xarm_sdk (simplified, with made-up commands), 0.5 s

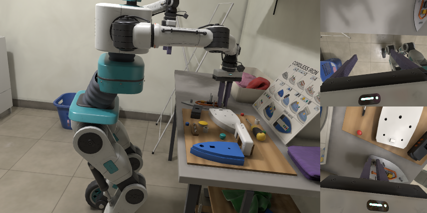R 533 -10 33, 1 -1 -100, -100 -8 0, 18. L 300 356 211, 0 0 -100, 0 -100 0, 128. Base. Camera 24 -1151 451, 16 92 -36, 99 -14 10
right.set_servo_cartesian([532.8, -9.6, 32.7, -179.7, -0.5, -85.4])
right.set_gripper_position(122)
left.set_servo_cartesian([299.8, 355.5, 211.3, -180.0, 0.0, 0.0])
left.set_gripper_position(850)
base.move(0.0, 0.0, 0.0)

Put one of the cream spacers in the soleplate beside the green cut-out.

right.set_servo_cartesian([532.9, -9.7, 28.1, -179.6, -0.5, -85.4])
right.set_gripper_position(222)
